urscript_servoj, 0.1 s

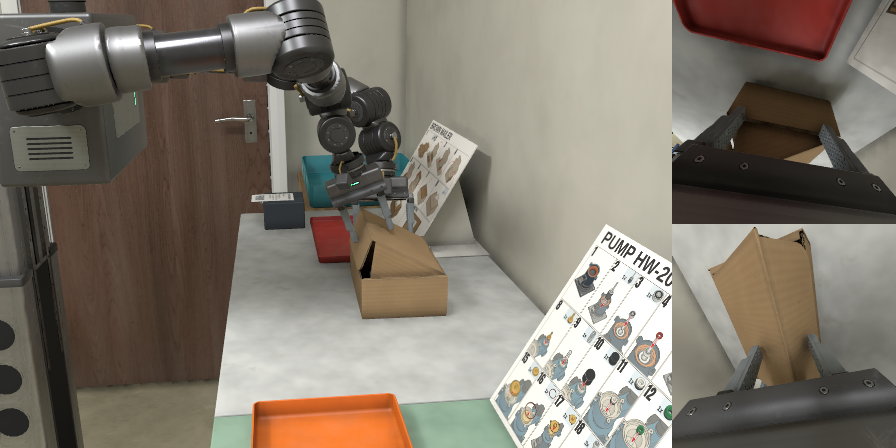R joints 99 -4 -119 83 -61 -7 90, 585 -2 138, 33 0 -94, -94 2 -33, 64. L joints 88 18 -115 65 -47 24 53, 631 128 89, -1 -39 -92, 100 -2 0, 104. Torso joints 784. Base. Camera 402 -1291 536, 8 96 -28, 100 -9 -2
servoj([1.7207, -0.0747, -2.0717, 1.4528, -1.0691, -0.1268, 1.5648]) # right
rq_move(107) # right
servoj([1.5352, 0.3168, -2.0123, 1.1346, -0.8203, 0.4136, 0.9272]) # left
rq_move(13) # left
set_torso([0.784])
set_base([0.000, 0.000, 0.0000])

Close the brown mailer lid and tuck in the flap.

servoj([1.7294, -0.0742, -2.0767, 1.4773, -1.0661, -0.1851, 1.5865]) # right
rq_move(116) # right
servoj([1.5254, 0.3128, -2.0183, 1.1326, -0.8138, 0.3971, 0.9240]) # left
set_base([0.000, 0.000, 0.0004])
